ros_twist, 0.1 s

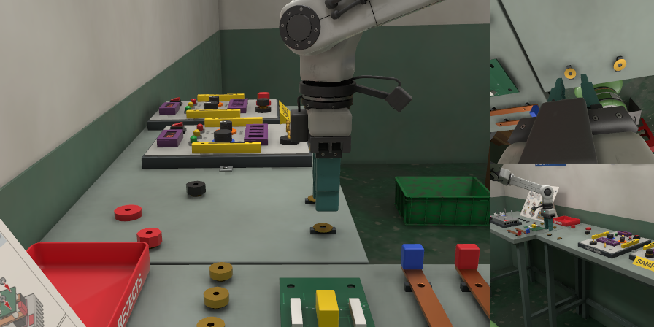R 611 163 52, 0 0 -100, -7 -100 0, 34. Base. Camera 734 823 310, -3 -95 -30, -100 3 -3

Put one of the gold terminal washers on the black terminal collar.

twist: {linear: {x: -0.001, y: 0.002, z: -0.009}, angular: {x: 0.00, y: 0.00, z: 0.00}}
gripper: {position: 0.034}
cmd_vel: {linear: {x: 0.000, y: 0.000}, angular: {z: 0.00}}
